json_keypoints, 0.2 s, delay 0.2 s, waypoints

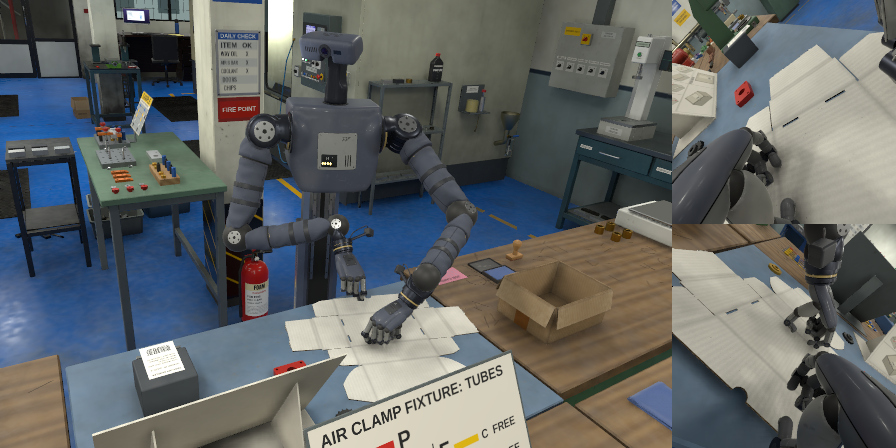R 354 29 25, 9 2 -100, 97 21 9, 18, tips 14 27 102, 16 75 108, 6 44 74, -10 40 66, -21 39 59. L 544 59 -2, 2 -1 -100, -22 98 -1, 23, tips 15 -20 106, 17 -73 107, 6 -44 74, -10 -40 66, -22 -39 59. Base. Camera 1612 -344 851, -89 21 -41, 20 98 6
{"right": {"points": [343.1, 26.5, 144.3, 335.2, 24.7, 23.0, 372.0, 32.6, 26.4], "thumb": [13.8, 26.6, 101.9], "index": [16.2, 75.2, 107.8], "middle": [6.4, 43.5, 73.9], "ring": [-9.8, 40.0, 66.4], "little": [-21.0, 39.0, 59.4]}, "left": {"points": [542.5, 60.8, 118.2, 539.8, 80.3, -2.0, 549.1, 38.5, -1.4], "thumb": [15.4, -20.4, 106.2], "index": [16.7, -72.9, 107.2], "middle": [6.3, -43.5, 74.4], "ring": [-9.8, -40.1, 66.0], "little": [-21.6, -39.1, 59.3]}, "base": [0.0, 0.0, 0.000]}

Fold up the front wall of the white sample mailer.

{"right": {"points": [339.0, 24.8, 117.5, 334.2, 23.7, -4.4, 377.0, 32.8, 1.9], "thumb": [15.8, 19.6, 105.9], "index": [16.2, 74.2, 107.8], "middle": [6.4, 43.5, 73.8], "ring": [-10.4, 40.1, 65.9], "little": [-20.8, 39.0, 58.8]}, "left": {"points": [538.4, 61.6, 94.7, 533.1, 84.5, -25.2, 543.2, 38.7, -25.3], "thumb": [19.8, -19.2, 109.6], "index": [14.7, -79.9, 112.2], "middle": [6.3, -43.6, 74.5], "ring": [-9.8, -40.0, 65.8], "little": [-21.0, -39.3, 59.2]}, "base": [-0.3, 0.0, 0.000]}
